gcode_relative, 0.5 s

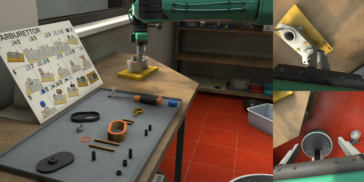R 487 -118 260, 0 0 -100, 0 -100 0, 110. L 698 134 91, 1 1 -100, -74 67 0, 8. Base. Camera -62 1171 404, 56 -75 -34, -80 -60 1

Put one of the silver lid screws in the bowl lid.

T2 G91 G1 X0.0 Y0.0 Z0.0 A0.6 B0.5 C-54.6 S0.0
